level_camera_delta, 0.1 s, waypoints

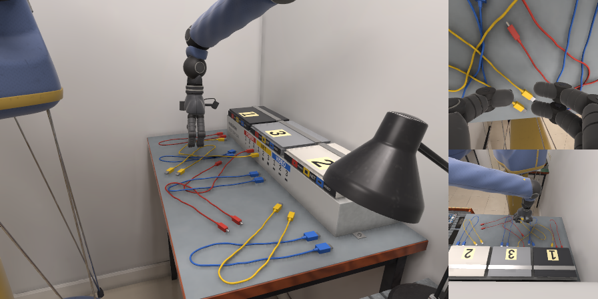R -111 371 996, -5 99 -12, 23 -11 -97, 25, tips 0 -25 158, 15 23 160, -15 23 160. Camera 464, 0 36 93, 100 1 0

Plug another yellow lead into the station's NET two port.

R485501498500475500501t500499500i500500500m500500500
